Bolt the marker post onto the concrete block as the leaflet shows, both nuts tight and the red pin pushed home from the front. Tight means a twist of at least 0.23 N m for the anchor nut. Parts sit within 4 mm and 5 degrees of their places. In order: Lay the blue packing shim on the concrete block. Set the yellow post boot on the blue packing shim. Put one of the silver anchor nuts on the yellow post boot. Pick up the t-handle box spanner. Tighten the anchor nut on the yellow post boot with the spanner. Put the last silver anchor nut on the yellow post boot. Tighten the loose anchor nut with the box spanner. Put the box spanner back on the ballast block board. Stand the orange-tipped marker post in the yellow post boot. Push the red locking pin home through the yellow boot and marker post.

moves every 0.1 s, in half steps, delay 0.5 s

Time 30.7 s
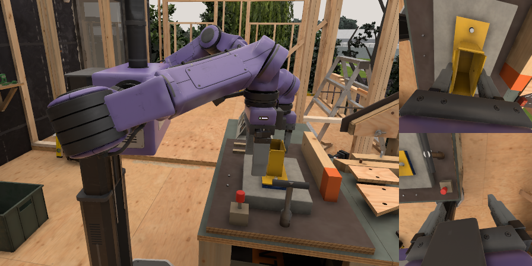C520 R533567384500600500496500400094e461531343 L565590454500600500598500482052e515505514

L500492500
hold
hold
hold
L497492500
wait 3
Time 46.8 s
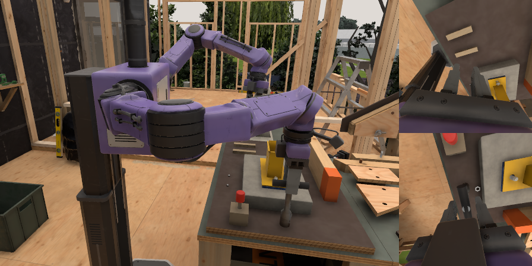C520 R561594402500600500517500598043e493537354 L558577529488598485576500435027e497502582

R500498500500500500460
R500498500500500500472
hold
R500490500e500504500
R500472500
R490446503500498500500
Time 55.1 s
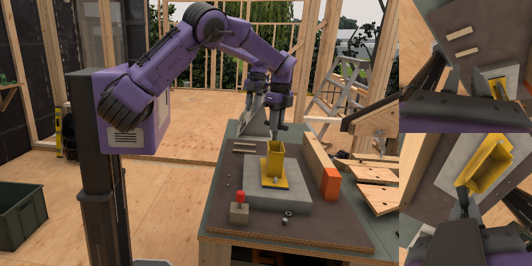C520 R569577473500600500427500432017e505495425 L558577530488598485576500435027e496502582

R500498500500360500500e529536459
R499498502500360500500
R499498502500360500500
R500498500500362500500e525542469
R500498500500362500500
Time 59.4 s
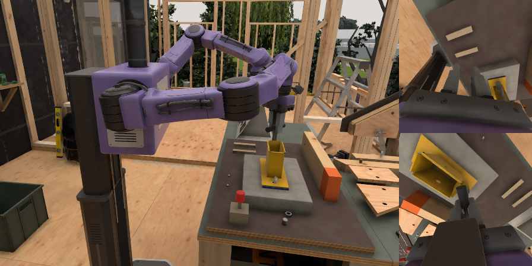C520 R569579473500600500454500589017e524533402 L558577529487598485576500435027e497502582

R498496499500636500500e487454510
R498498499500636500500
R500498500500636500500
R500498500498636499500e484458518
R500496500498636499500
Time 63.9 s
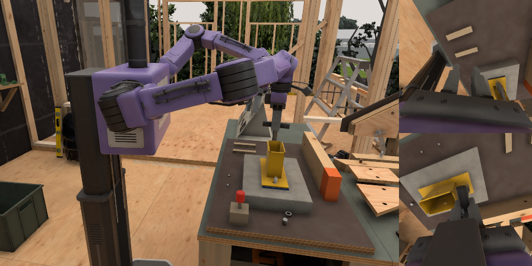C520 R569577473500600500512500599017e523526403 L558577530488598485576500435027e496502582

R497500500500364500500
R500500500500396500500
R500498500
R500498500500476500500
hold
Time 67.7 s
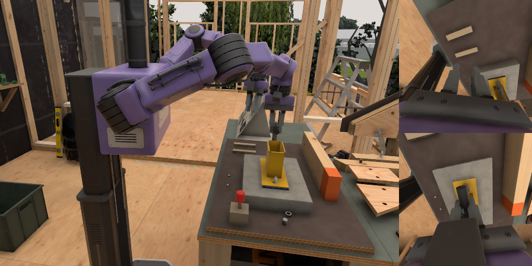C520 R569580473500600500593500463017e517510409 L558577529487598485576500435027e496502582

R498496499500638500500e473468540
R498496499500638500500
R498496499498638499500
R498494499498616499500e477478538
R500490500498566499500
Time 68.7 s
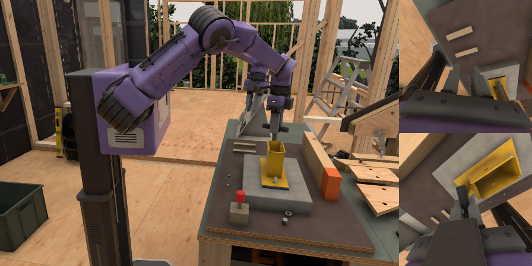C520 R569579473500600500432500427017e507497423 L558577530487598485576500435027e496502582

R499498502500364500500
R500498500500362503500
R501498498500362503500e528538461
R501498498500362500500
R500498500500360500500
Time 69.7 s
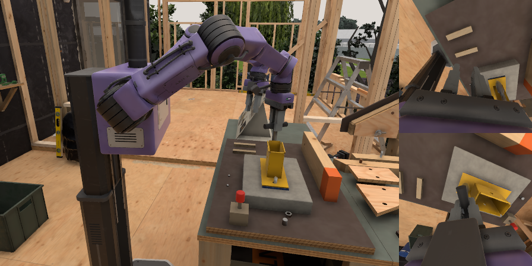C520 R569577473500600500554500416017e514506411 L558577529488598485576500435027e496502582

R498500499500360500500
R500500500500360500500e516548482
R498500499500360500500
R500498500500360500500
R500498500500362500500e513548493
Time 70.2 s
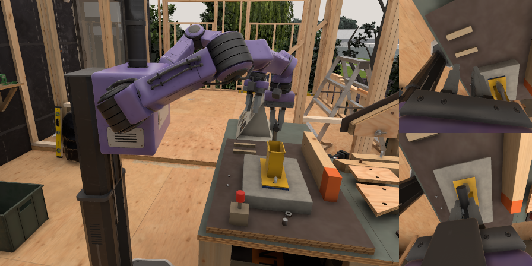C520 R569577473500600500600500500017e519515406 L558577529488598485576500435027e496502582

R499498502500362500500
R499498502500360500500
R498498499500360500500e511548499
R498498499500360500500
R498500499500360500500e510552503
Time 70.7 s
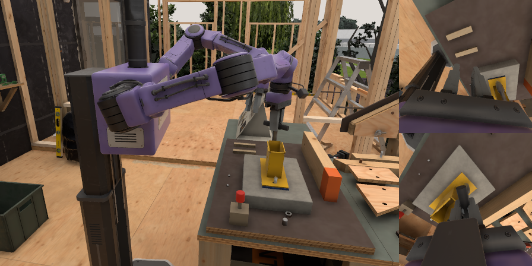C520 R569577473500600500553500585017e522524403 L558577529488598485576500435027e496502582

R500498500500360500500
R499500502500360500500e507550508
R499498502500368500500
R500500500500406500500
R500498500500450500500
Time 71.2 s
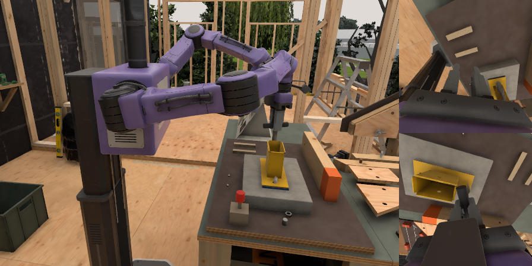C520 R569577473500600500457500590017e524535403 L558577530488598485576500435027e496502582

R498498499
hold
hold
hold
R500498500500500500500
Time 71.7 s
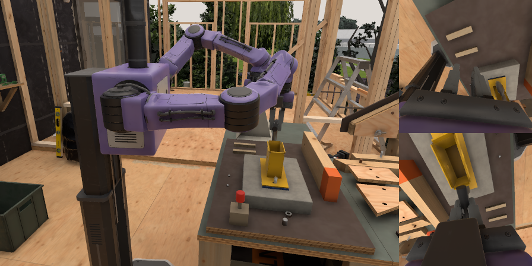C520 R569577473500600500403500524017e525542404 L558577530487598485576500435027e496502582

hold
R500500500
R498506499
R498510499
R498512499
R500510500500508500500
R499506502500524500500e500502500
R499500502500556500500
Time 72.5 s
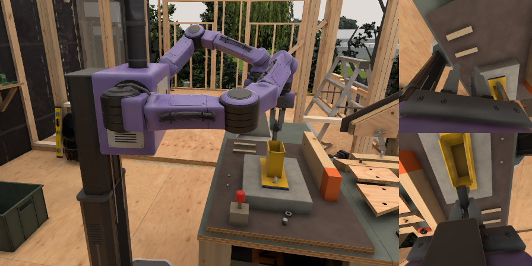C520 R569578473500600500402500520017e525543404 L558577530488598485576500435027e496502582

R499498502500592500500
R499498502500618500500e497462495
R499498502500632500500
R499496502500636500500
R500496500500638500500e492454497
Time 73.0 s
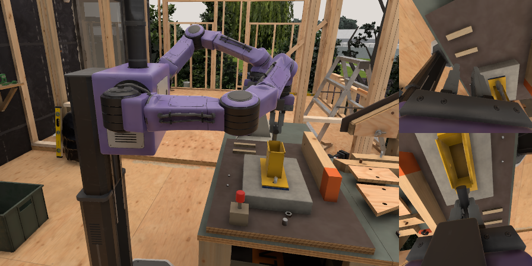C520 R569580473500600500404500527017e525543404 L558577529488598485576500435027e496502582

R498496499500638500500
R498496499501638498500e493458499
R498496499500638500500
R498496499500640500500e489456504
R500498500500640500500
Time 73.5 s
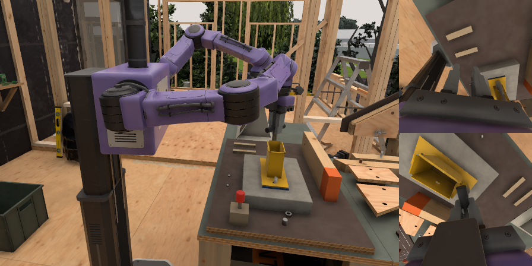C520 R569580473500600500458500591017e524534403 L558577529487598485576500435027e497502582

R499498502500640500500
R499498502500638500500e487454513
R499496502500638500500
R498496499500638500500e485456516
R498496499500638500500
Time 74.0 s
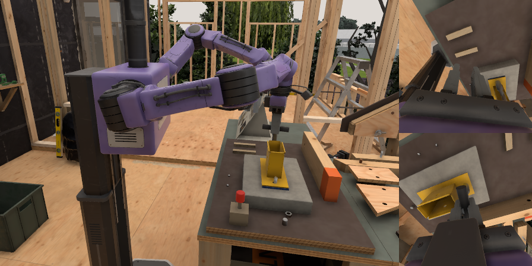C520 R569580473500600500553500584017e522525403 L558577529487598485576500435027e496502582

R498496499500638500500e482458519
R500496500500638500500
R500496500500638500500
R500498500500640500500e479460530
R500498500500640500500
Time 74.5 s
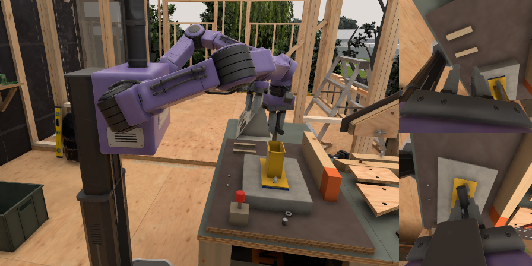C520 R569580473500600500600500501017e519515406 L558577529487598486576500435027e497502582

R498498499500638500500
R498496499498638499500e476464534
R498496499498638499500
R498496499498638499500
R498496499500638500500
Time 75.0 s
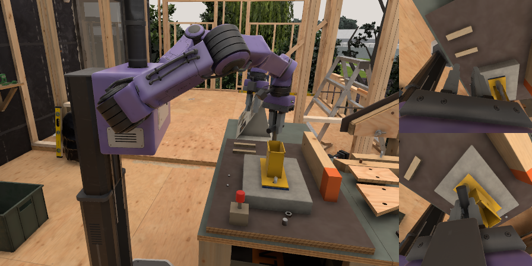C520 R569580473500600500555500416017e515506411 L558577529487598485576500435027e496502582

R498494499500606500500e478478534
R500490500498554499500
R500484500498508499500
R500484500500472500500
R498488499500432500500
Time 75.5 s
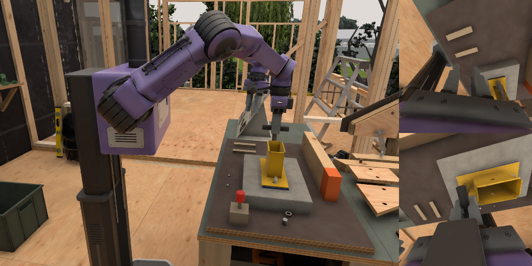C520 R569580473500600500459500409017e509499419 L558577530487598485576500435027e496502582

R498494499500396500500e523522465
R498498499500372500500
R500498500500364500500
R500498500499362502500e528538461
R500498500499362502500
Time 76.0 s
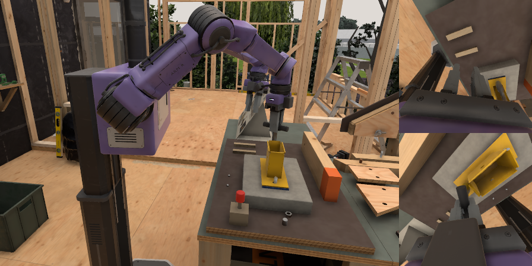C520 R569578473500600500438500422017e508498420 L558577530488598485576500435027e496502582

R500498500500362500500
R500498500500360500500e525542469
R498498499500360500500
R498498499500360500500
R500498500500362500500e520546478
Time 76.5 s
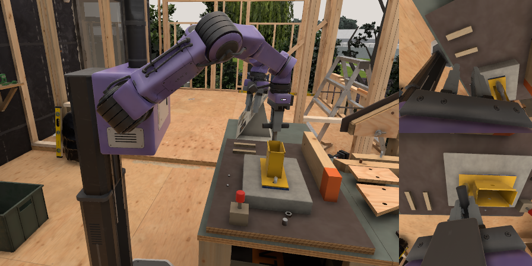C520 R569578473500600500524500403017e514505412 L558577529488598485576500435027e496502582

R500500500500362500500
R500500500500360500500
R500498500500360500500e517548485
R498498499500360500500
R497498500500360500500
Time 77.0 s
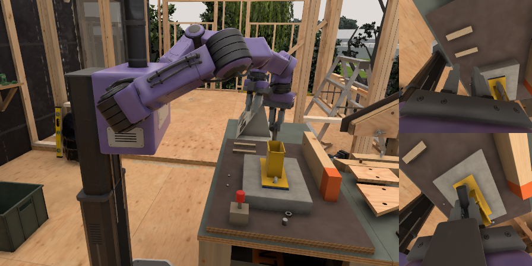C520 R569578473500600500595500468017e518513406 L558577529488598485576500435027e497502582

R498498499500362500500e515548494
R499498502500360500500
R500500500500360500500
R500500500500360500500e512548501
R498498499500362500500
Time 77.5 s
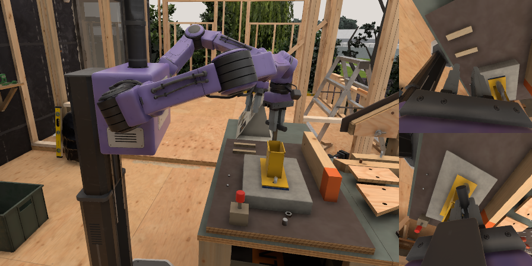C520 R569578473500600500578500563017e522523403 L558577530488598485576500435027e496502582

R500498500500362500500e507550501
R500498500500360500500
R499498502500360500500e507548508
R499498502500360500500
R498498499500374500500
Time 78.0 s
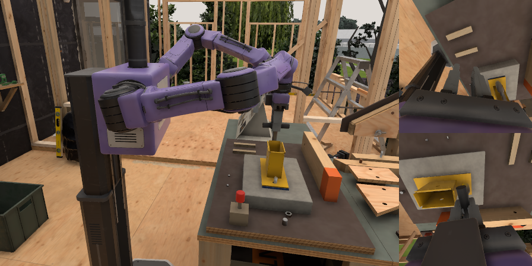C520 R569578473500600500488500599017e524533403 L558577530488598485576500435027e496502582

R498500499500414500500e502532507
hold
hold
hold
hold
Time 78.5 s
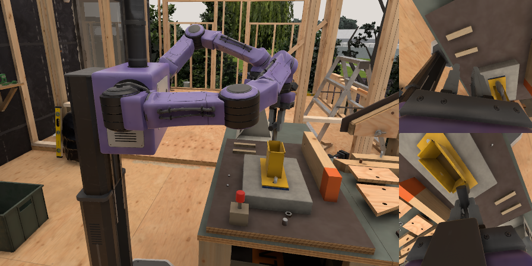C520 R569578473500600500410500543017e525542404 L558577530488598485576500435027e497502582

R500498500500500500500
hold
hold
R500502500
R500508500
R500512500
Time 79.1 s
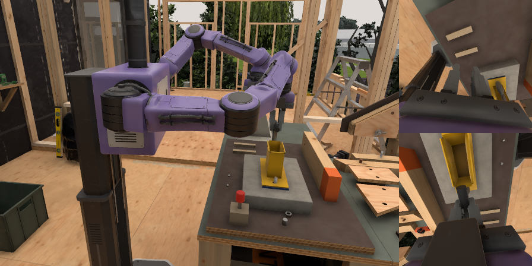C520 R569578473500600500401500517017e525545404 L558577530488598485576500435027e496502582

R497512500500506500500
R497506500500522500500
R497502500500548500500
R499498502500584500500e498470493
R499498502500614500500
R499498502500632500500e497458495
R500496500500640500500
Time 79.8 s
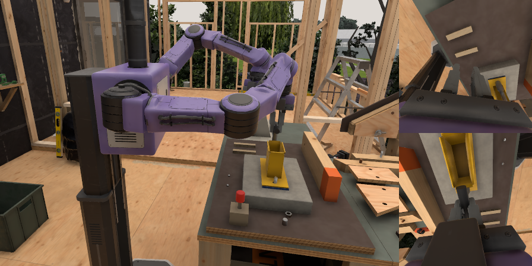C520 R569580473500600500402500518017e525546404 L558577530487598485576500435027e496502582

R498496499501640498500e495460493
R498496499501642498500
R498496499501640498500
R500496500500640500500e490452503
R500498500500640500500
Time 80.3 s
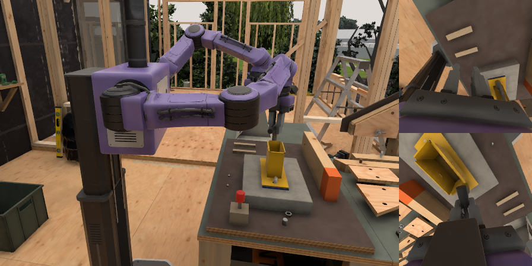C520 R569580473500600499435500576017e525538403 L558577529487598485576500435027e497502582

R499498502500642500500
R499498502500642500500e488454509
R497496500500640500500
R498496499500640500500
R498496499500640500500e486456514
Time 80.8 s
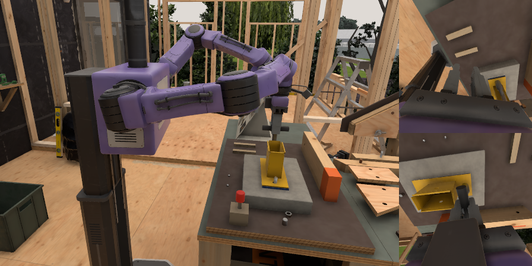C520 R569580473500600500531500595017e523528403 L558577529487598485576500435027e496502582

R500496500500640500500
R499496502500640500500
R500496500500642500500e481456521
R500496500500626500500
R500496500500592500500
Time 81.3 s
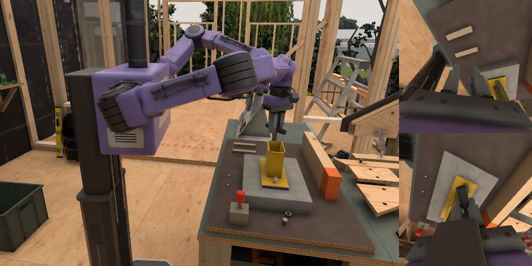C520 R569580473500600500597500524017e520518405 L558577529487598485576500435027e496502582

R498498499500558500500
R498498499501538498500
R498498499501532498500
R500498500500530500500
R500498500500530500500
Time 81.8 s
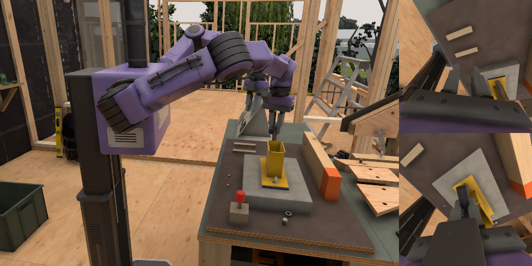C520 R569580473500600500574500433017e517510409 L558577529487598485576500435027e497502582

R500498500500530500500e496494505
R499498502500530500500
R499498502500530500500
R499498502500530500500
R499498502500532500500
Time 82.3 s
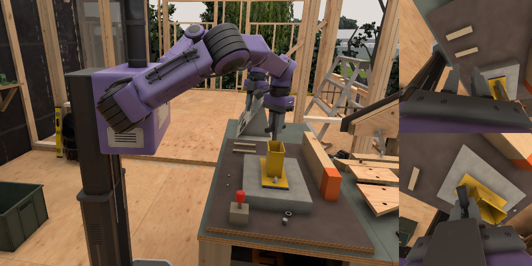C520 R569580473500600500552500415017e515508411 L558577529488598485576500435027e497502582

R500498500500532500500
R500498500500532500500
R500498500500528500500
R500498500500522500500
R500498500500496500500
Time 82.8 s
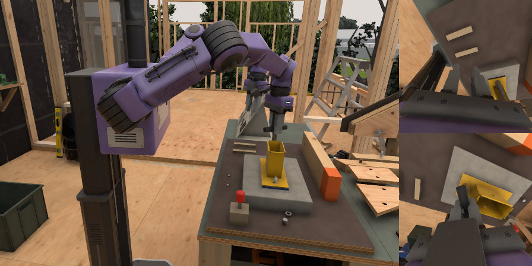C520 R569580473500600500533500406017e514506412 L558577529488598485576500435027e496502582

hold
hold
hold
hold
R498480499
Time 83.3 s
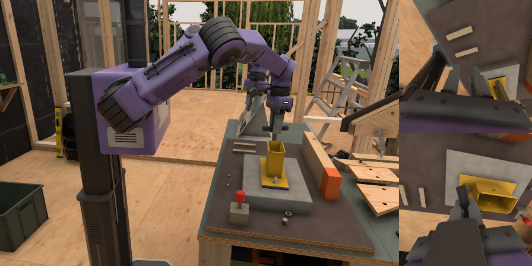C520 R569580473500600500515500401017e514505413 L558577529488598485576500435027e496502582

R498458499500496500500 L498500499500502500500
R500430500500482500500 L503500492500508500500
R499410502500462500500e491486493 L507500485500518500500
R499388502500442500500e491488493 L514500470500534500500
R500374497500426500500e491488493 L519500456500550500500
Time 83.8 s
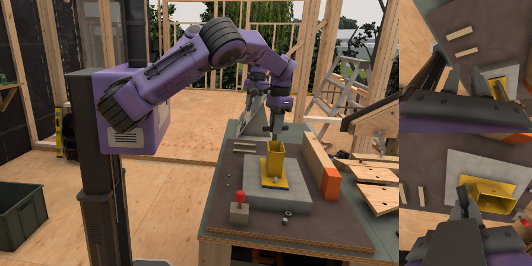C520 R569580473500600500520500402017e514505413 L558577529488598485576500435027e496502582

R500372487500414500500e492490491 L529502441500570500500
R499380472500406500500 L536502429500584500500
R499412443500398500500 L540504420500596500500
R500450416500394500500 L544504412498602499500
R500494390500398500500e502530397 L545504408498604499500
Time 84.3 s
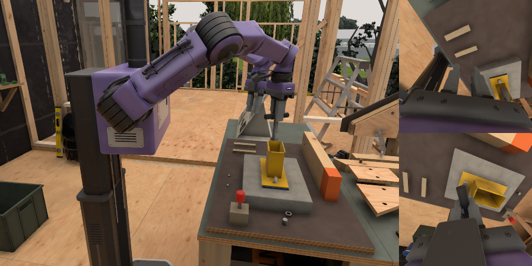C520 R569564473500600500542500409017e511501412 L559577527486598487568500426027e501503578

R500526378500406500500e502546384 L546504406498606499500
R499546372500412500500e498558379 L546504409500606500500
R499552372499414502500e492564387 L548504410500606500500
R497554371499416502500e486568392 L547504415500604500500
R498554374499416502500e478572399 L545504421498598499500
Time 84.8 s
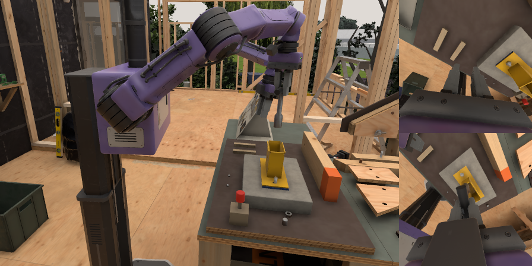C520 R569545464500600500591500458017e510502402 L567578512481598498510500401027e515507562

R499556372500416500500 L540502430498584499500
R498554376500418500500 L533500442498570499500
R498548386500426500500 L526500457500552497500
R497542401500434500500 L518500471500538497500
R498530425498450499500 L510500485
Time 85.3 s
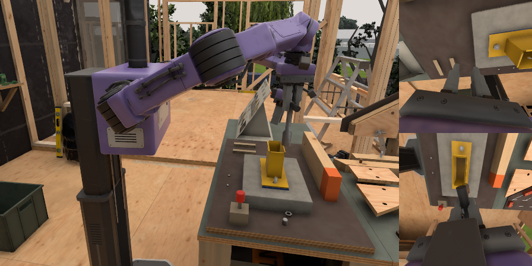C520 R569554437500600500598500520017e509515378 L577578493484598512439500421027e525517541

R498522448498464499500 L505500494500510500500
R499510472497480500500e494522488
R499504489499490502500e501516496
R500500497e500504500 L499500502
Re498500499
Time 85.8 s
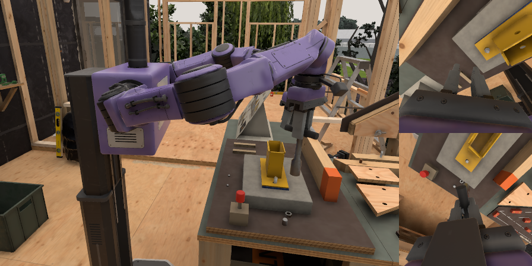C520 R569565413500600501573499568017e502527363 L583579482491598517411500454027e527522530

hold
R499496502
hold
B500500497
B500500487
